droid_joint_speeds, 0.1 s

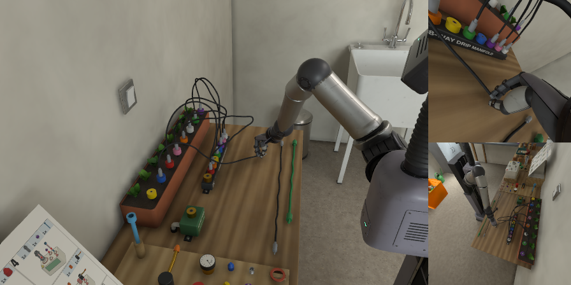R joints 135 14 -36 114 -22 18 44, 433 -440 35, 7 3 -100, 65 -76 3, 6, tips 12 28 104, 19 46 105, 6 48 105, -8 34 49. Torso joints 731. Base. Camera 327 625 808, 22 -80 -56, -97 -23 -5

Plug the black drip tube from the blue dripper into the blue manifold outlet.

[0.24, 0.37, 0.00, 0.14, 0.06, 0.86, 0.08, 1.00, 0.000, 0.000, 0.000, 0.000, 0.000, 0.000, 0.000, 0.000, 0.000, 0.000, 0.000, 0.000, 0.000, 0.000, 0.000, 0.00]
